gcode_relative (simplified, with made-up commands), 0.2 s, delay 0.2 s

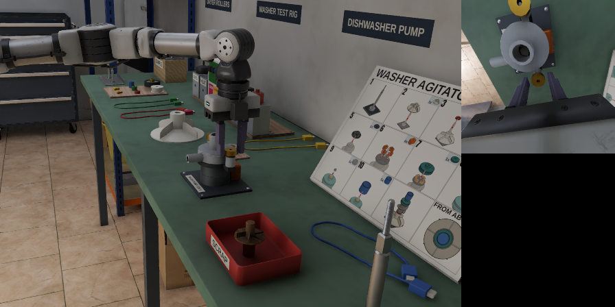R 883 -152 106, 1 1 -100, 96 27 1, 37. Camera 719 -1073 448, 16 92 -35, 99 -16 4

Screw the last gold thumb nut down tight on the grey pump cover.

G91 G1 X0.0 Y0.0 Z0.0 A0.1 B-0.1 C1.4 S3.3
